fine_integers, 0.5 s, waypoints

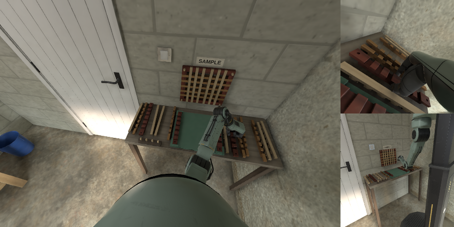R 595 -425 27, -1 -10 -99, -15 -98 10, 14, tips 19 33 149, 20 79 151, 8 53 89, -14 48 80. Base. Head 1 49. Camera 108 1 796, 66 1 -76, 2 -100 0
59503,-42469,2692,30324,-2253,-93,1411,1940,3275,14877,2019,7917,15071,802,5275,8930,-1356,4849,7953,0,0,0,223,8564

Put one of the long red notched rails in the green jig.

59511,-42454,2930,30327,-2253,-96,0,2040,4786,14472,2231,6194,14607,811,5294,8221,-1355,4856,7391,-2,0,-1,223,8591
